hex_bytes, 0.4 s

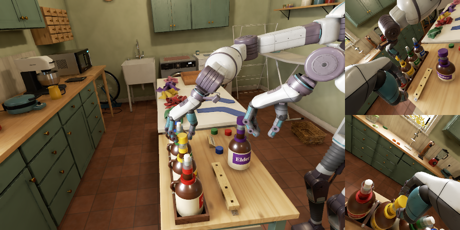R 7 428 705, -1 100 1, -100 -1 -6, 34, tips 22 30 153, 34 85 155, 8 85 154. L 272 345 570, 0 100 0, 89 0 -45, 23, tips 21 -36 153, 34 -79 154, 9 -80 154. Camera 664, -3 42 91, 100 8 0

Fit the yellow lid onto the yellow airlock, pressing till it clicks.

801804810800800800AE47E96B38508178B58298008988347FF800800800800800CE6800800800800800800800800800
